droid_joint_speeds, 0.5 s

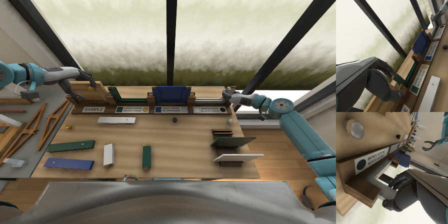R joints 13 47 -9 91 104 -37 -139, 566 -343 119, 93 -1 -38, 0 100 -3, 34, tips 15 23 125, 23 73 125, 6 70 125. L joints 18 70 -1 119 78 -63 3, 461 332 240, 12 -12 -99, -88 46 -16, 47, tips 15 -16 124, 23 -78 126, 7 -78 125. Torso joints 328. Base. Head 0 56. Camera 132 0 572, 56 0 -83, 0 -100 0

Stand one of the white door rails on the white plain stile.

[-0.10, 0.05, 0.05, 0.11, 0.00, 0.04, 0.04, 0.55, 0.000, -0.007, 0.000, 0.000, 0.008, 0.000, 0.000, 0.011, 0.000, -0.33, -0.11, -0.08, -0.27, 0.73, -0.31, -1.03, 0.50, 0.000, 0.000, 0.000, 0.000, 0.000, 0.000, 0.000, 0.000, 0.000, 0.000, 0.000, 0.000, 0.000, 0.00, 0.00]
